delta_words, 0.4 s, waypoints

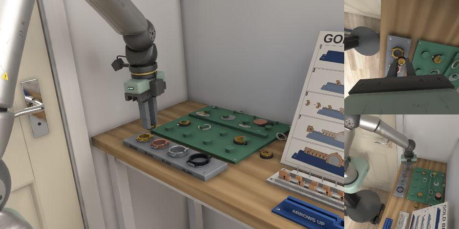R -88 349 885, 0 100 0, 53 0 85, 20. Camera 404, -3 35 94, 100 9 0

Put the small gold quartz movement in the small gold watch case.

R left 18 down 13 near 2 ccw 8 close 3
